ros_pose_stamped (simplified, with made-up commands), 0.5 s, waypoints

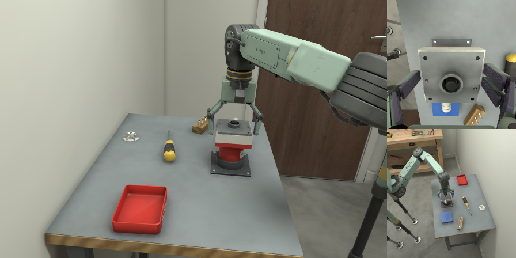R 610 -137 106, 0 0 -100, 99 -17 0, 110. Base. Camera 804 616 473, -10 -90 -43, -99 9 4
pose: {position: {x: 0.6097, y: -0.1373, z: 0.1061}, orientation: {x: -0.765, y: -0.645, z: -0.001, w: 0.002}}
gripper: {position: 0.1097}
base: {forward: 0.0000, left: 0.0000, turn_left: 0.000}

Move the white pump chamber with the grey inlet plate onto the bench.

pose: {position: {x: 0.6097, y: -0.1374, z: 0.1068}, orientation: {x: -0.762, y: -0.648, z: -0.001, w: 0.002}}
gripper: {position: 0.0857}
base: {forward: 0.0004, left: -0.0004, turn_left: 0.000}
